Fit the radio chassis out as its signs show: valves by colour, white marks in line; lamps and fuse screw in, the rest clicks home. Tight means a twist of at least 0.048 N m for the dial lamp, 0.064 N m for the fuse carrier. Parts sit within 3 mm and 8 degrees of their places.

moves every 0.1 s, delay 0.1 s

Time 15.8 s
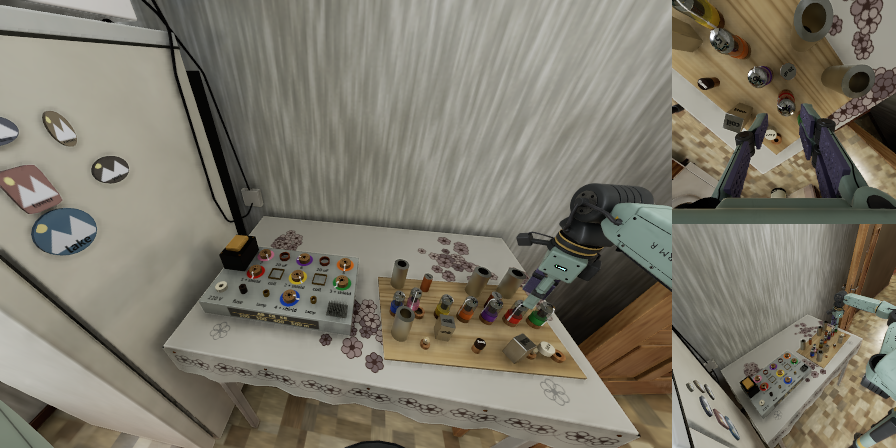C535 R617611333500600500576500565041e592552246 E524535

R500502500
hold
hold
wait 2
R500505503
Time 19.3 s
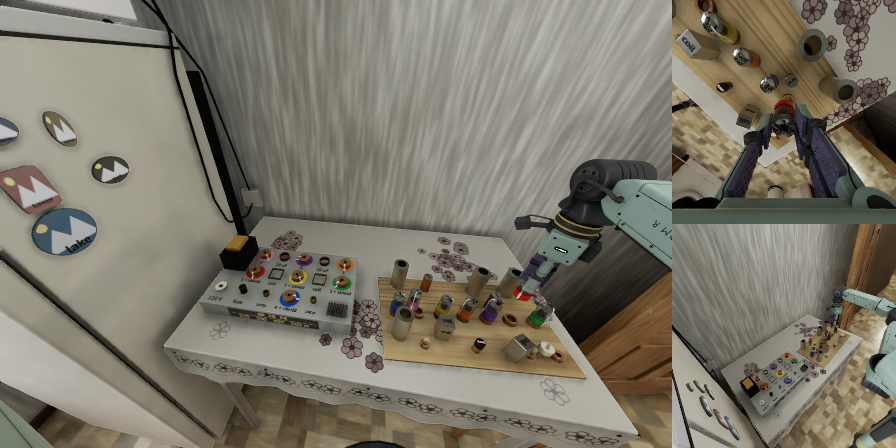C535 R610599335500600500572500570027e591550248 E524535

R446489510500493500500
R445493510499492500500e500502510
R444494510500492501500e502507514
R444496511500492501500
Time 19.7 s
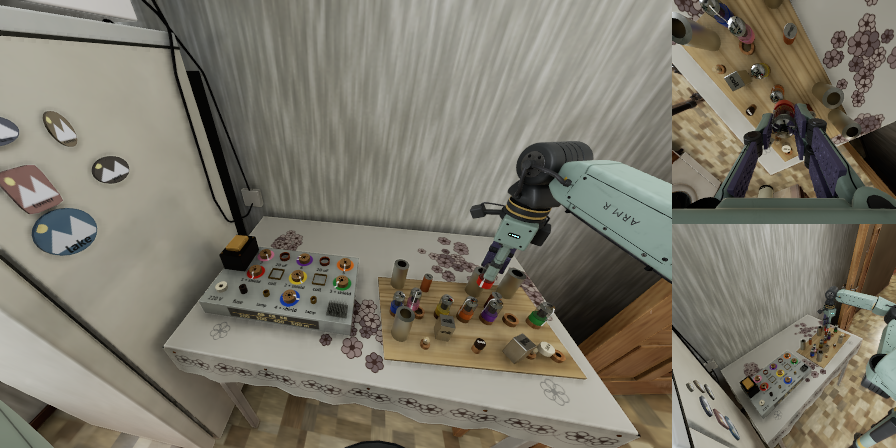C535 R587595340501600500563499578027e590547250 E524535

R444496510500493501500
R444496511500493501500
R446497511500492501500
R446498510500492501500e496507530
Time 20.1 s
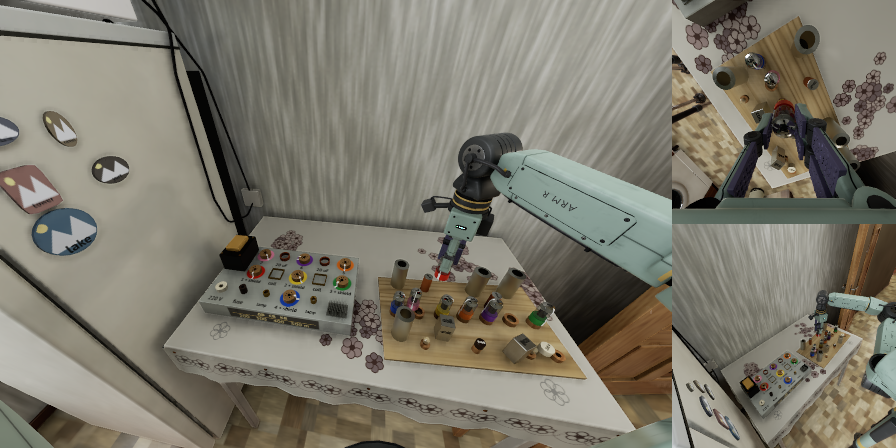C535 R563593345501600500554500584027e588545258 E524535

R444498510500492500500e495509534
R445500510500493500500
R445499511500493501500
R445500511500492501500
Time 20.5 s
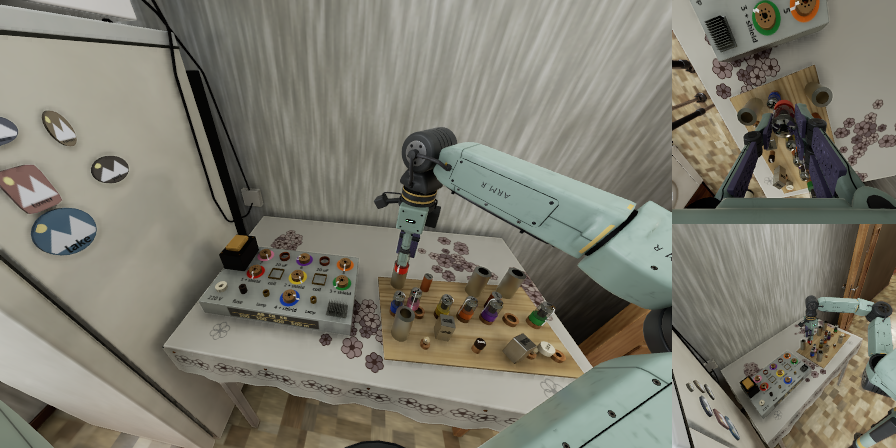C535 R538592349501600500544500590027e585546271 E524535

R446500510500493501500
R444500510500493501500e481508541
R446500511500492500500e479511542
R446502511500492500500
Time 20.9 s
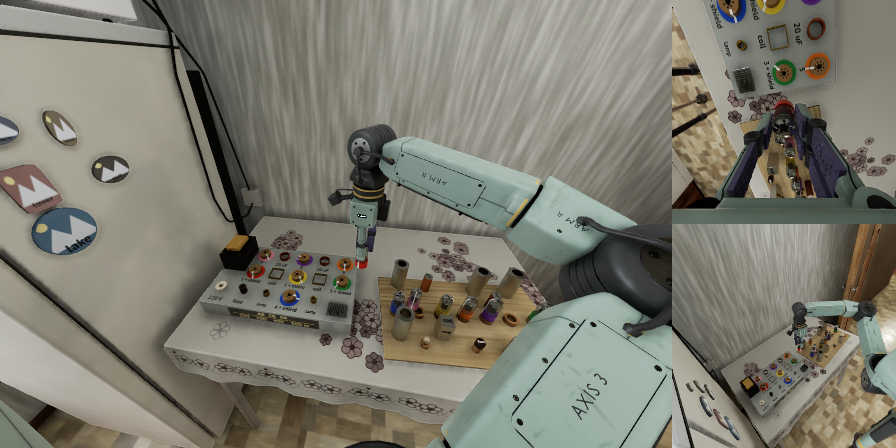C535 R514592354500600500533500594027e577545288 E524535

R445502510501492500500
R445502510501493501500
R445503510500493501500
R445504511500492501500
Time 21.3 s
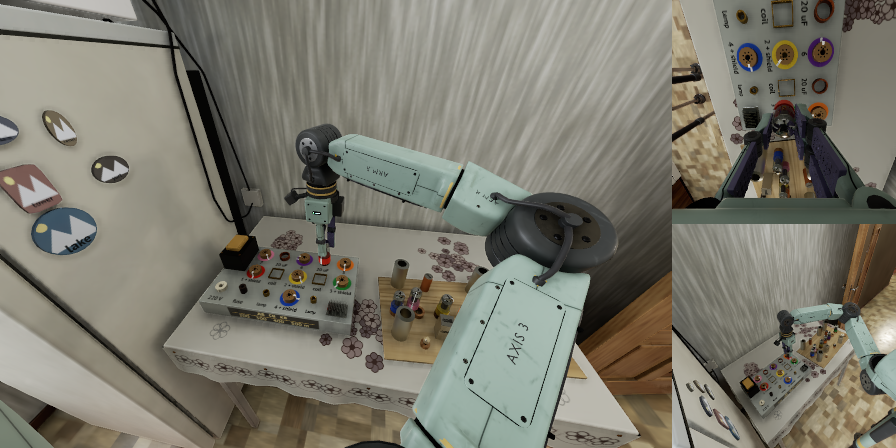C535 R490593359500600500522500597027e564546304 E524535

R446504510501492500500
R445505510501493500500
R446507510501493501500
R447509511500492501500
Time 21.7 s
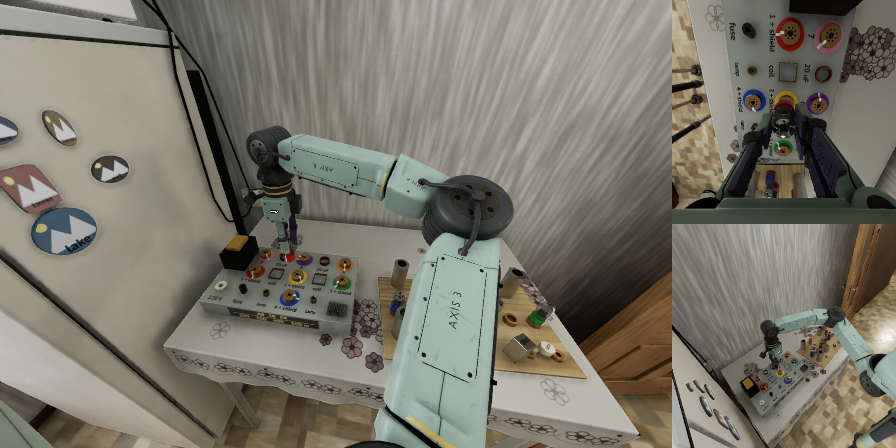C535 R466595363501600499511500599027e546546317 E524535

R449510510500492501500
R455511508501493500500
R465513507501493500500
R478515505501492501500
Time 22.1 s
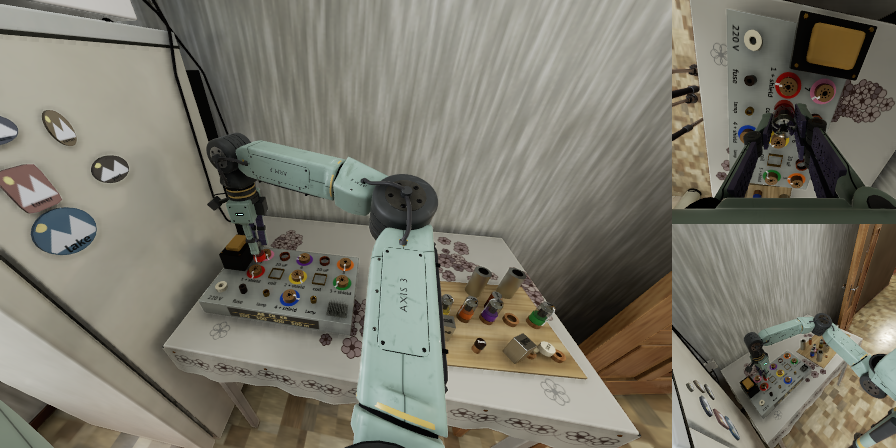C535 R447599367501600499501501600027e526549326 E524535

R488516503501492501500
R496511501500494501500
R499506500500496500500
hold
